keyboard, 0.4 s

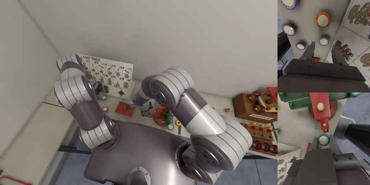R 53 714 268, 21 98 5, 22 0 -97, 39. L -290 804 444, 21 98 -5, 23 0 97, 56. Base. Camera 863, 0 86 50, 100 0 0

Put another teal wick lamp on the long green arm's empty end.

R> d22 f19 s3 e1 x10 L> d1
